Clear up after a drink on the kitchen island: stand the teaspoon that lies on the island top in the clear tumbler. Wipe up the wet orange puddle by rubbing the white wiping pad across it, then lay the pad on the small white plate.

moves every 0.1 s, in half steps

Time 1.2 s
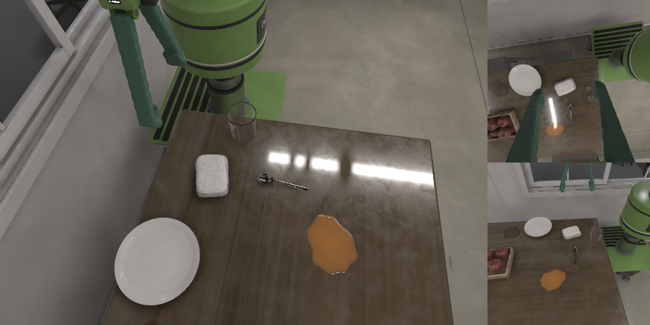C560 R457618360500600500520500598140e471499449

R500500500500500500496
R506504498501500502500
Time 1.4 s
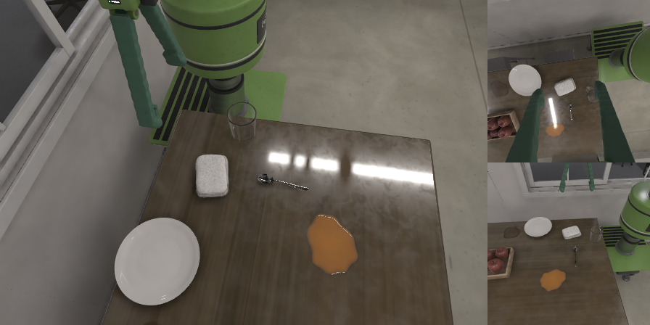C560 R457618360500600500520500598140e471499449

R514512495501500504483
R528526491502500511500
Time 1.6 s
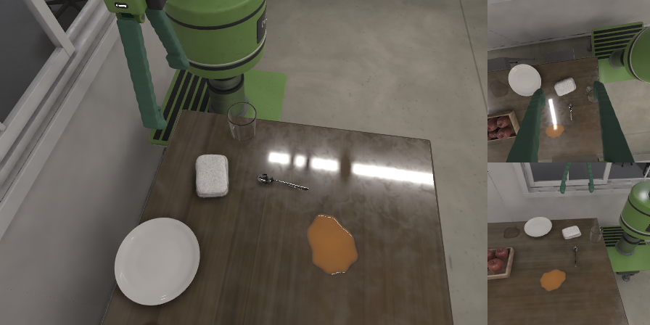C560 R459619360497600501520500598130e472499448

R544540487504502517472
R562554481505502521500
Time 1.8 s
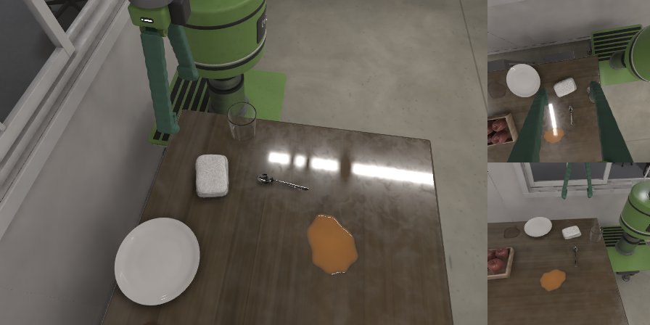C560 R464624358490600503521500598113e475501445

R572564477505502525471
R576568477507502527500
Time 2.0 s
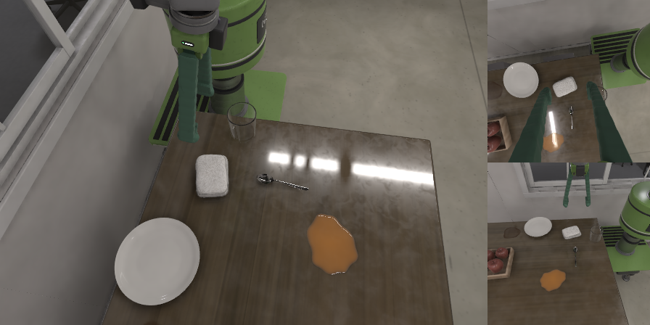C560 R472632356480598505522499598095e481504438

R578568476507502527472
R578568476504502527500
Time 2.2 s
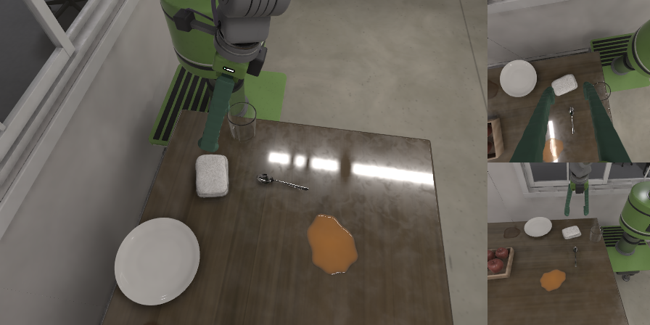C560 R481639353470595508523499597077e488510431

R578568476504502527473
R578568476505500525500
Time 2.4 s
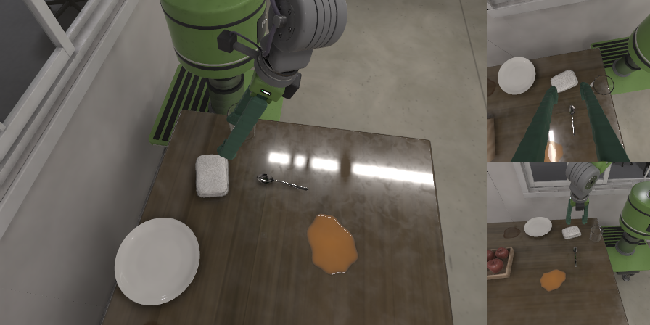C560 R490646351460591510524499597059e497518423

R578570476505500525474
R576568477507502527500
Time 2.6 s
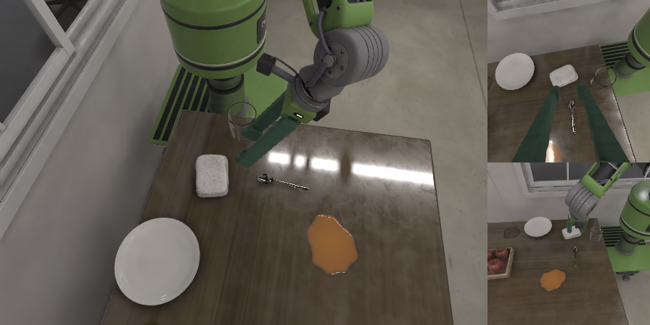C560 R498654348451586513524499597043e506529416

R576568477505502528480
R570570478504502524500
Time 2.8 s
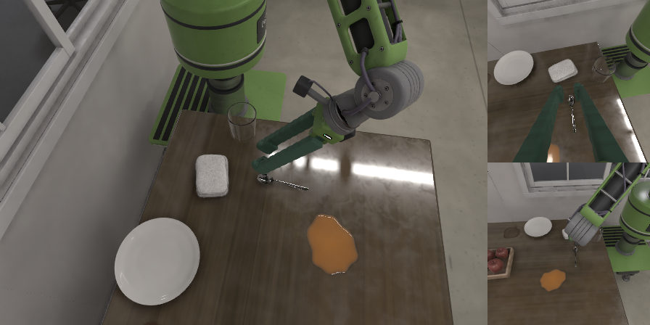C560 R506661345442580516525499597027e516543410

R558572482503500522494
R540570487502500518500
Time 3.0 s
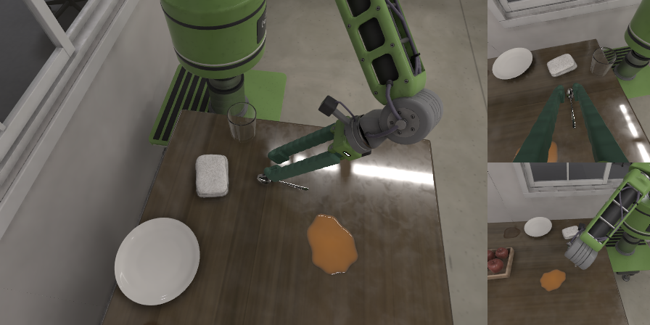C560 R512669344436575517526500597023e524559406

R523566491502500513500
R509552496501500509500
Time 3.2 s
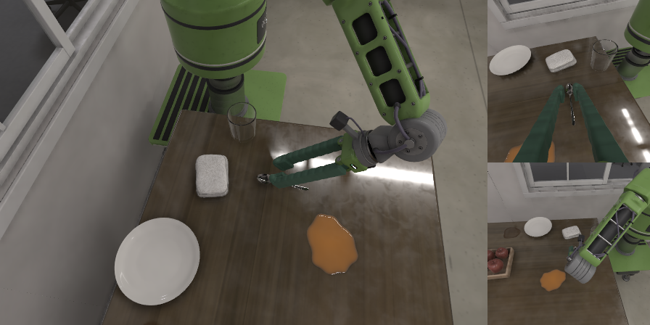C560 R514676343433572519526500596023e528571404

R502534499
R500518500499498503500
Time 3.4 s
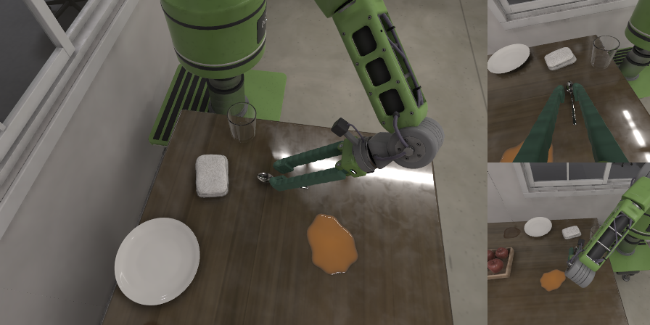C560 R514678343432571519527500596023e529577403

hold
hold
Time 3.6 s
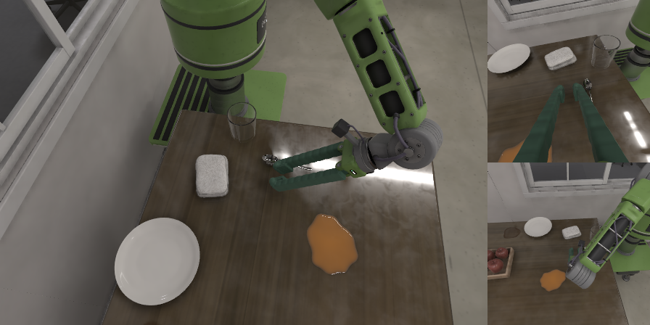C560 R514679343431570518526500597023e529578403

hold
R501500502
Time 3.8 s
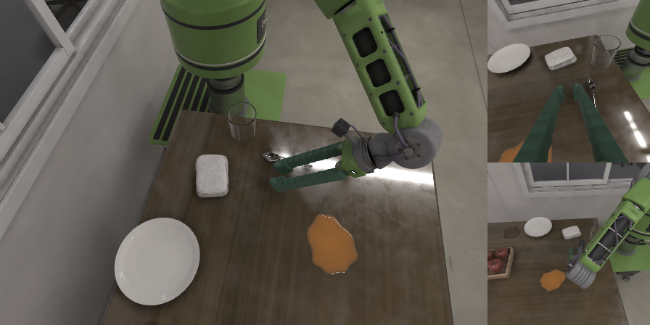C560 R514679343431570518526500597023e529577403

R505502514
R510502532500502500500
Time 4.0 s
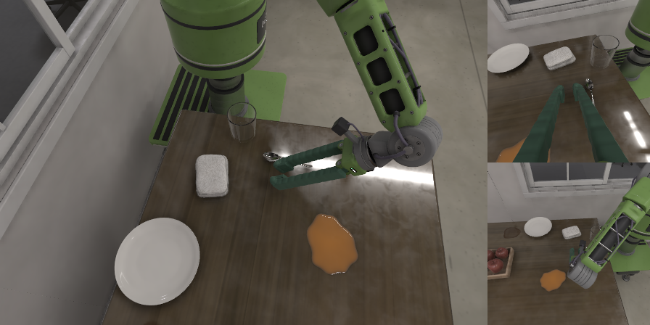C560 R515679345431570518526500597023e529576404

R519502555500504500500
R523504572502504499500
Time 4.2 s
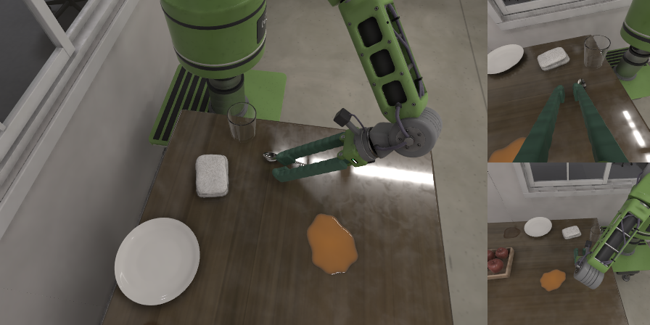C560 R517680352431570519527500596023e531572406

R520502564
R513500544500504500500
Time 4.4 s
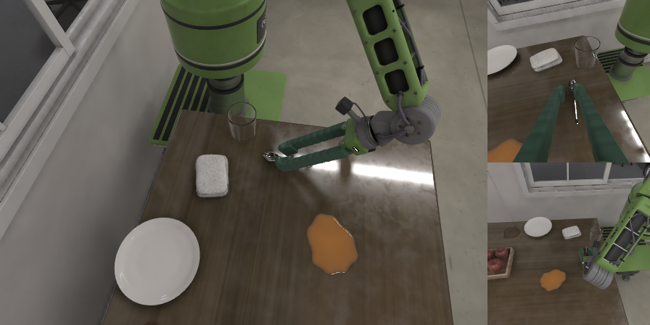C560 R519680359432570519527500596023e533567408

R506502520
R502502506502502499500
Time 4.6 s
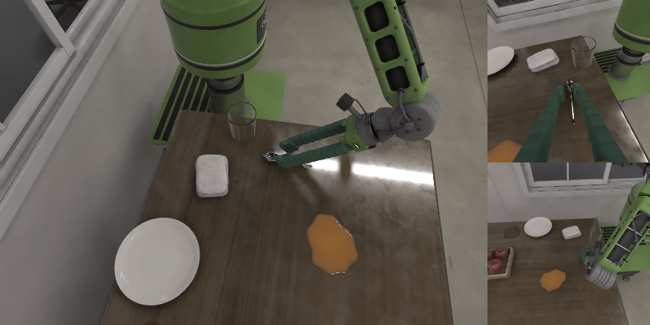C560 R520680360432570520529501596023e534565409

hold
hold
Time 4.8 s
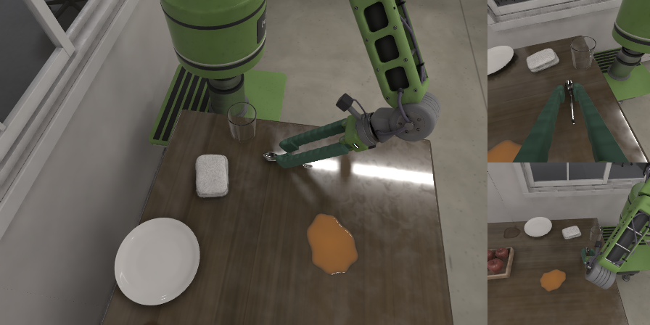C560 R520680360432571520529500596023e533565409

R500502500
R501506502500502500500
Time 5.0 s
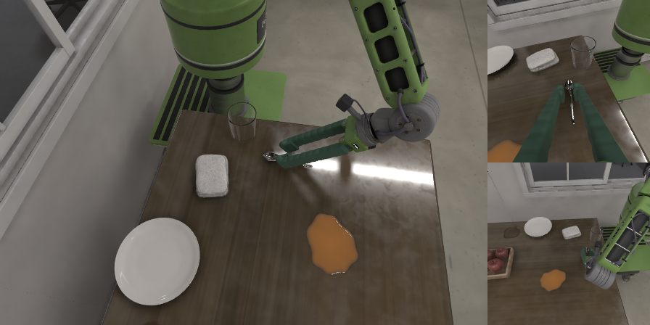C560 R520680360432571520529500596023e533565409

R499510503
R499510503500502500500
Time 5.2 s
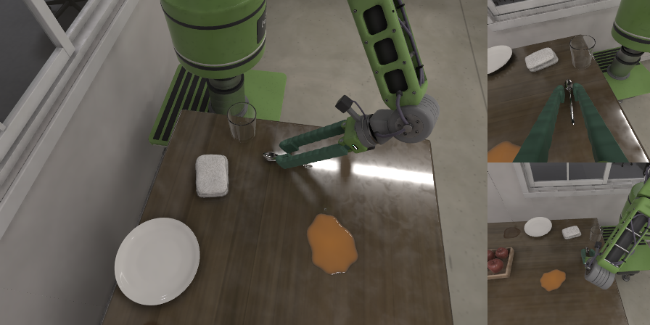C560 R520681360432571521529500596023e533566409

R499510503500504500500
R501510502
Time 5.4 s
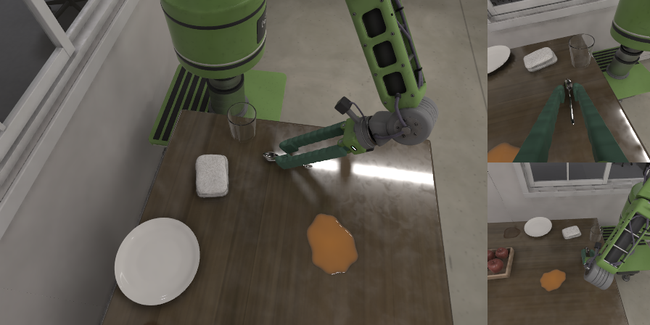C560 R520682361432570522531500595023e533567408

R501510502
R501510502
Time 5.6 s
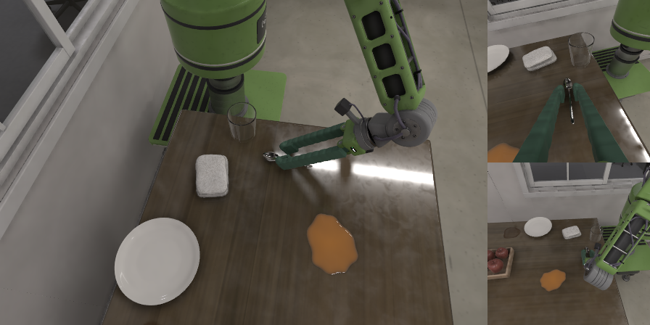C560 R520684361433570522531500595023e533568408

R500512500
R499512498
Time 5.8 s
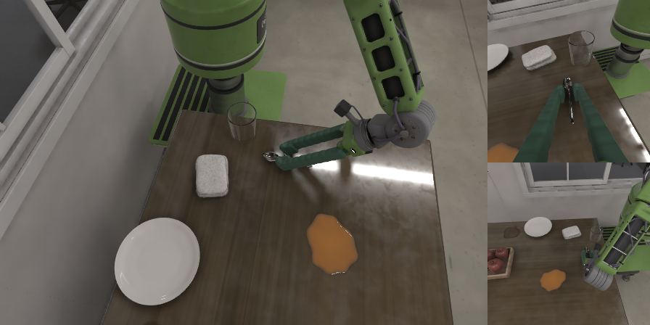C560 R520685361433570522531500595023e534569408

R500512500
R500510500
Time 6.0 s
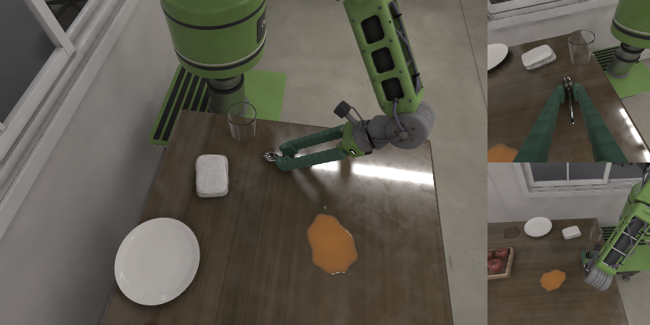C560 R520685361432570522531500595023e534570408

R500500500
hold
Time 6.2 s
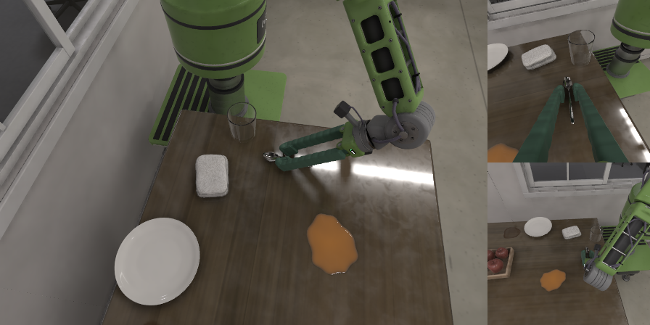C560 R520685361433571522531500595023e534570408

hold
hold
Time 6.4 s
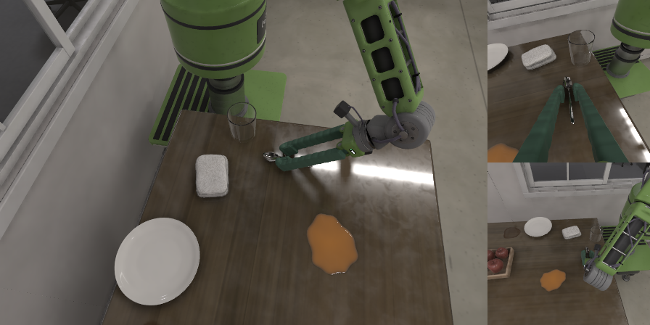C560 R520685361433571522531500595023e534570408

hold
hold
